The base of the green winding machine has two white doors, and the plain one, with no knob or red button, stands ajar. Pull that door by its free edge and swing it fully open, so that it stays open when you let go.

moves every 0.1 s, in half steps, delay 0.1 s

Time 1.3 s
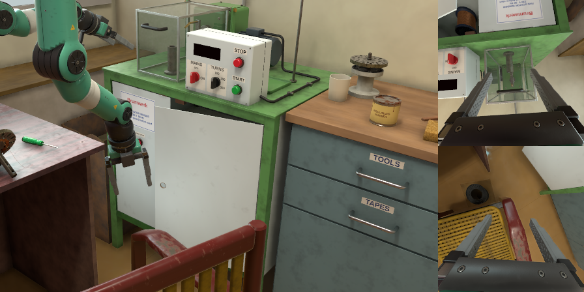C524 R451671552510597522594483531080e425568500 L424601672549554568419500558080e359564580

hold
R508498506501502498500 L500504500499502502500
R521498517504506497500 L500510500499506506500
R544494533509510495500 L501520498499514511500
R567490546512516494500 L501528498500522518500
R587484555513520491500 L502534496501528521500
R597480556514522489500 L502538496500530522500
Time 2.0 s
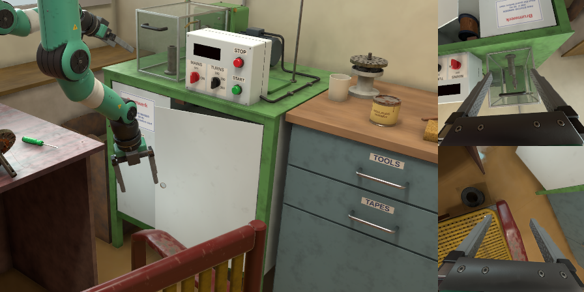C524 R456670556513596525595480526080e426568503 L424604672550557565423496563080e359564581

R605476553515522487500 L501538494500532522500
R609474546515522487500 L500538491501532521500
R614472540515522487500 L498536490502534519500
R617468534513522486500 L498536490501534516500
R620466527513522486500 L498534490502534514500
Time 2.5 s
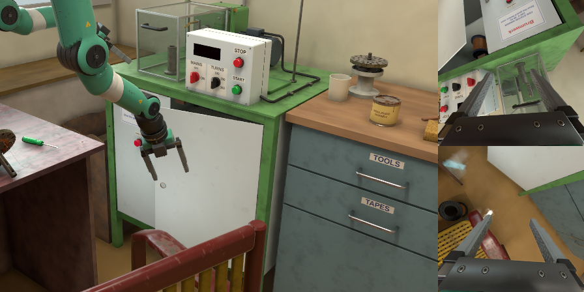C524 R478666567525591532595471508080e434567512 L425612670554564554440485579080e360562585

R621462521511522486500 L499534488503534512500
R623458513511522486500 L498532486503536512500
R624456505511524486500 L496532485506536512500
R627452499512524484500 L494530484506534510500
R627450490512524484500 L494528484505534507500
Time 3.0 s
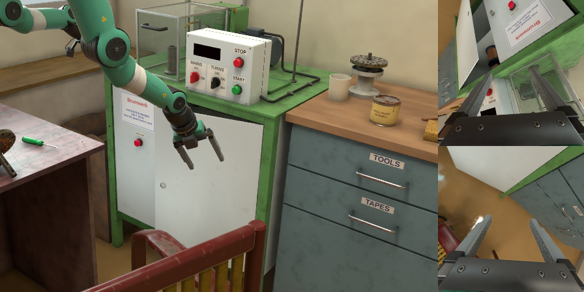C524 R503658571539585535592462490080e445564519 L424618668560569540464478591080e360561590

R626448483511522483500 L493526483506534505500
R627446477510522485500 L492524485507534503500
R626444470508522484500 L493522483508532502500
R623440462508522484500 L493522483509530500500
R608446461508520484500 L493518483509526500500
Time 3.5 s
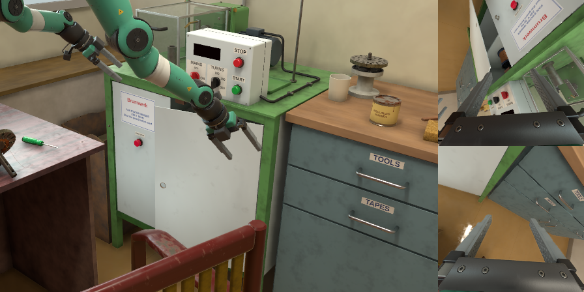C524 R530647568554577534584454472080e457559522 L423624664566569529487473595080e359559595

R586454464506516487500 L493514488507522499500
R555470473504510491500 L495508491504514500500
R529484485 L497504496503508499500
hold
hold
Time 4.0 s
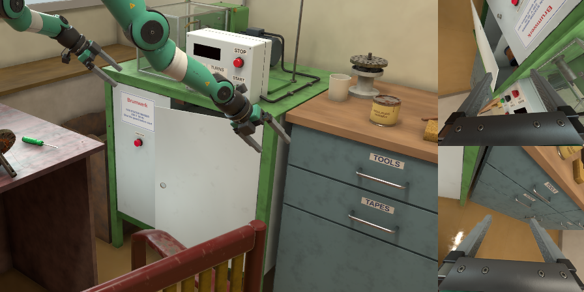C524 R546638561563571531577448462080e465555522 L422627662570568522501468595080e359557598

hold
hold
B501499500
B504491500
B510476500
B517461501
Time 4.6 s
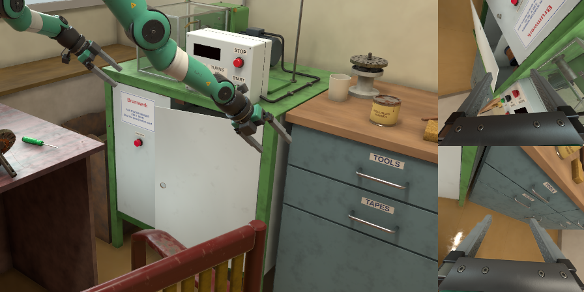C524 R547638561564571531576448462080e467554522 L422627662570568522501468595080e360557598

B522450501
L504500500 B523446501
B521449501
B518458501
B512473501
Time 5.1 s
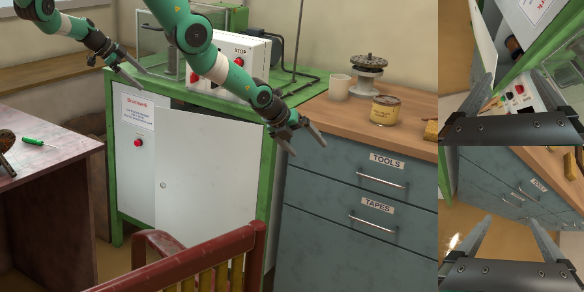C524 R572638556564570531576448462080e491554517 L447627656570568522501468595080e383557592

hold
hold
hold
hold
hold
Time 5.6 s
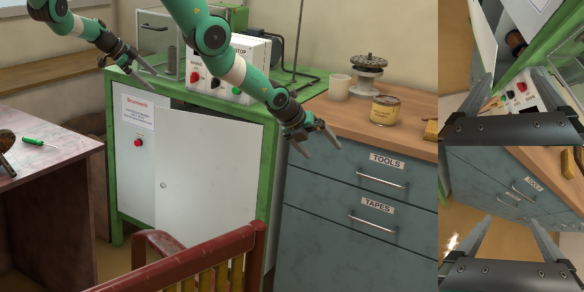C524 R579638555563571532577448462080e498554515 L453627655570568522501468595080e391557591

hold
hold
R500504500e500504500 L500504500
R500516500e500516500 L500516500e500516500
R500532500e500532500 L500532500e500532500
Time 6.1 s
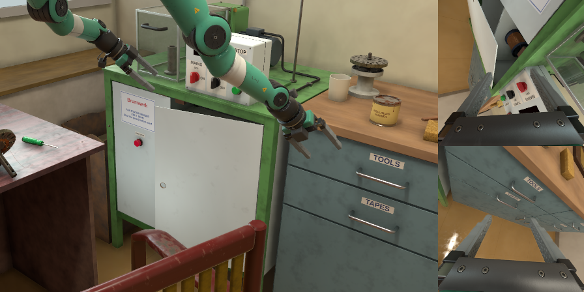C524 R579638555563570532577448462080e498554515 L453627655570568522501468595080e391557591

R500548500e507540503 L500548500e501544503
R500562500e536520517 L500562500e503546508
R500566500e540520519 L500564500e503548508
R502564501e531530515 L500564500e502552505
R502558501e505552503 L500558500e500558500
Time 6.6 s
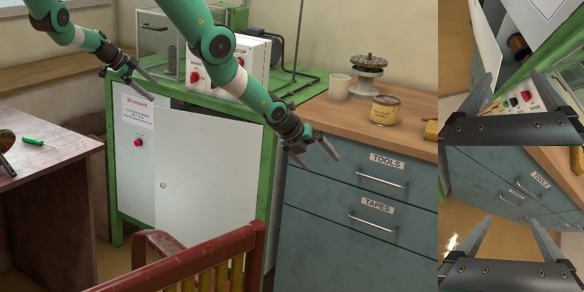C524 R579648555563570532577448462080e502559517 L453637655570568522501468595080e391565592

R500560500e502556501 L498558499e500556500
R502560501e500556500 L500558500e500556500
R500560500e502556501 L500560500e500556500
R502558501e496560498 L500556500e500558500
R502558501e496560498 L500556500e500558500
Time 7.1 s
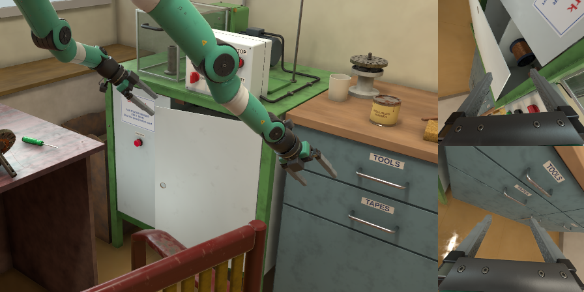C524 R579660555563571532577448462080e503571518 L453649655570568522501468595080e391577592

R500556500e489568495 L500554500e499558497
R500550500e471580486 L500550500e498558495
R500536500e462580482 L500536500e497552492
hold
hold
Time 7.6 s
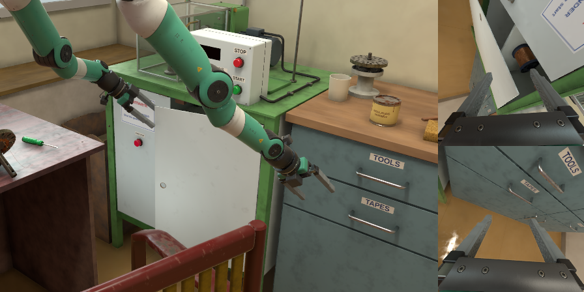C524 R579671555563571532577448462080e500585516 L453659655570568522501468595080e391589591

hold
R500500500
hold
hold
L502502501500500500495
L508502502
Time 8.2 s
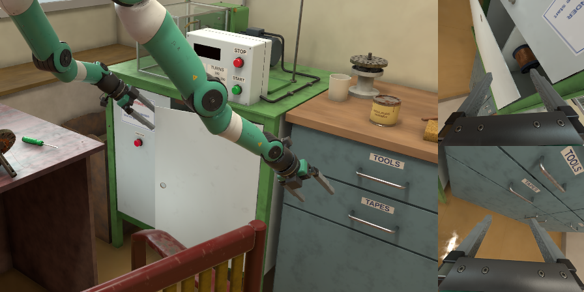C524 R579672555563571532577448462080e498588515 L453661655570568522501468595080e391591591

L517504502503500499483
L526506501505500498500
L531508500505500498460
L530506499505500498460
L523504498504500500460
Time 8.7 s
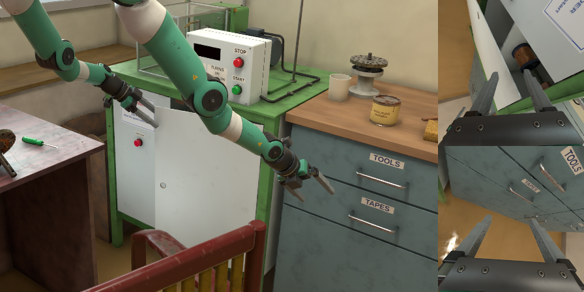C524 R579672555564570532577448462080e498588515 L456661655571567523501466594053e393590592

L514502498503502499469
L509502495
L506502487498498499500
L502502472495496497500
L495502446489492495500
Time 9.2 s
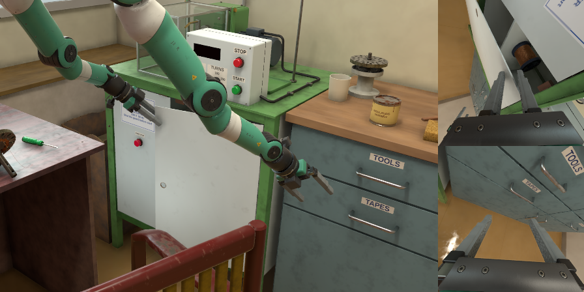C524 R578672555563571532577448462080e498588515 L458662655571566523502465594025e394589593

L490502420484490492500
L487502394479486492500
L487502376479482492500
L494502366480478495500
L501504360480476495500
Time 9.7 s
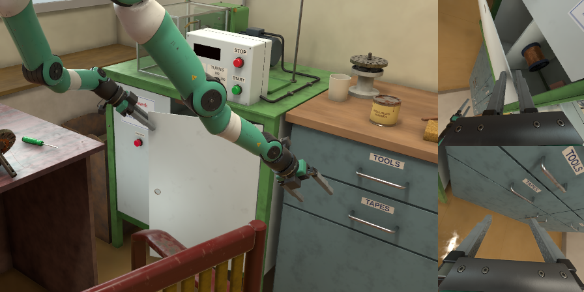C524 R578672555563571532577448462080e498588515 L454662639571568519495477597018e387598576

L510504360482474496500
L519504360484474497500
L529504363486472497500
L537504364487472496500
L546504369487472496500
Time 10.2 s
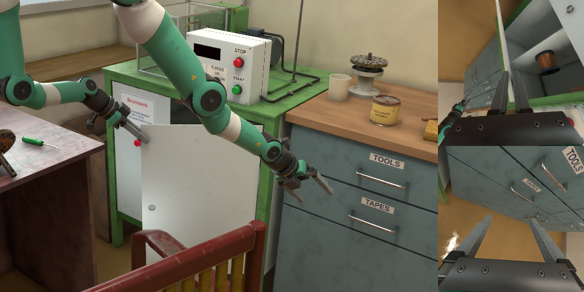C524 R578672555563571532577448462080e498588515 L452662613569569521480491598011e375602551

L553504372487472494500
L562504377487472494500
L569504380487472494500
L581504379486474491500
L591504377484476488500
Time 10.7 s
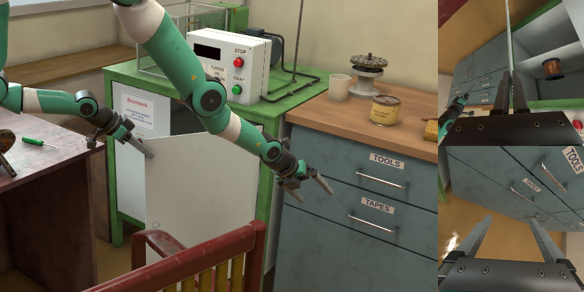C524 R578673555563571532577448462080e498588515 L460662583565570529459501591006e364601550

L600504382482476487500
L607504385481478484500
L613504395478480485500
L615504405478480485507
L613504417476482486500
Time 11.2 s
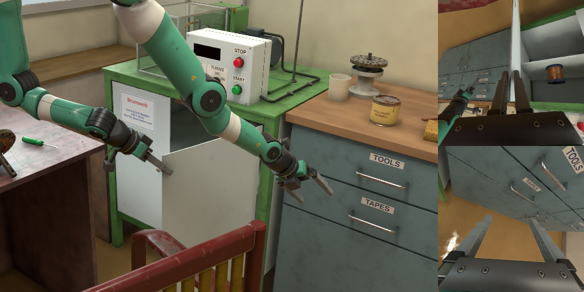C524 R578673554563571531577448462080e498588515 L477662559563569537441511580011e383602552

L613504428473484487508
L598502434472488489500
L585502439473488491503
L575502450472490493500
L565502463476492495500
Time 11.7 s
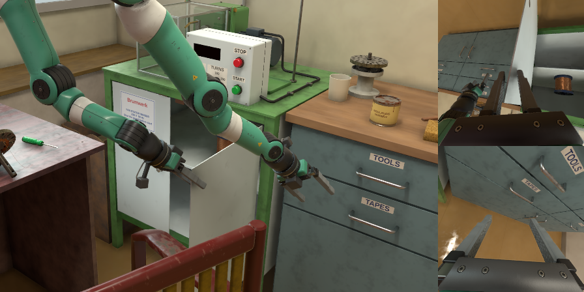C524 R579672555563571531577448462080e498588515 L498662544563569534433527569026e407595542

L548502474478494494500
L535500483483498494500
L525500490485500495500
L516500494488502497494
hold
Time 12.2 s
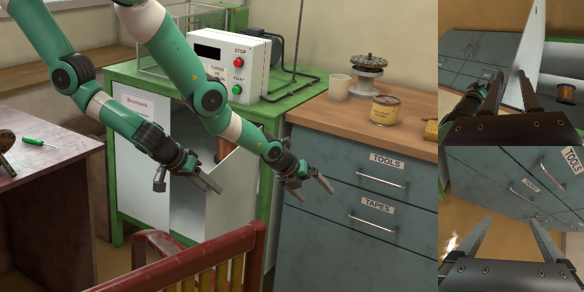C524 R579672555563571532577448462080e498588515 L507663538563571532430534562031e420587537

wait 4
L513498495489502495540
L512498494489502495540
L508492493487504494540
L501484489488506492540
L487466480486510487540
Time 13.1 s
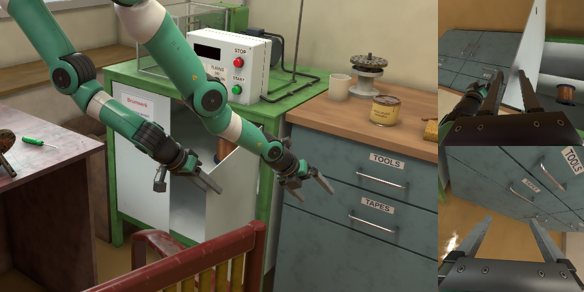C524 R579672555563571532577448462080e498588515 L507663539563571531430535562031e420587537

L471448473485512484540
L446442474488514483533
L438434472488514483500
L442434474491514482500
L451444478494510486500
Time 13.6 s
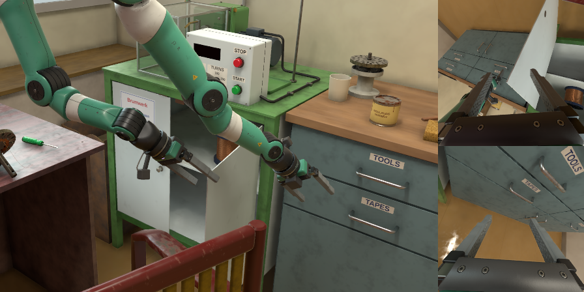C524 R579672555563571532577448462080e498588515 L500651533573566520440547564080e402597543

L463460484496508489500
L477476489
L487488494
hold
hold
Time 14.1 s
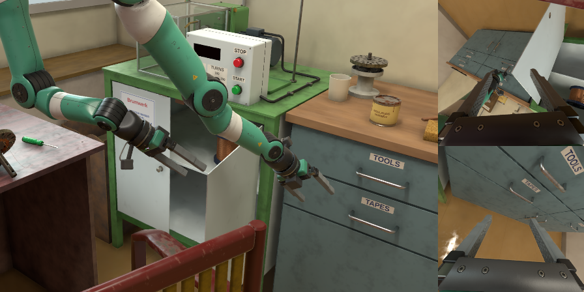C524 R579672555563571532577448462080e498588515 L494644530577562515445552565080e392600547

hold
hold
hold
hold
L499500502
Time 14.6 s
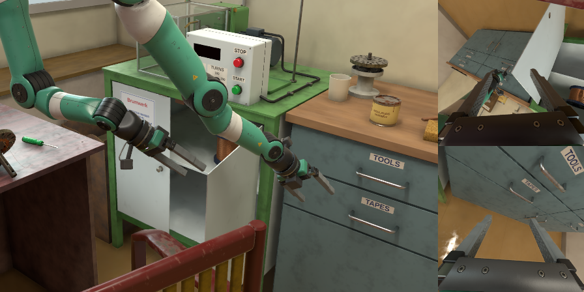C524 R579672555563571532577448462080e498588515 L493644530577562515445552565080e391600547

hold
hold
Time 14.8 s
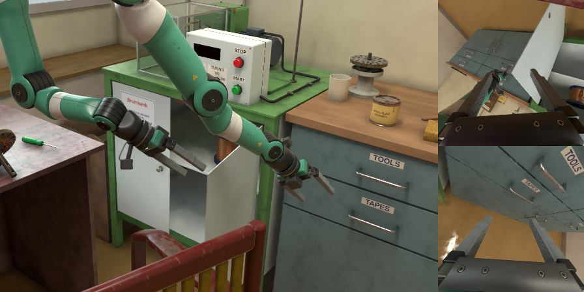C524 R579672555563571532577448462080e498588515 L493644530577562515445552565080e391600547

hold
hold
hold
hold
hold
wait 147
done
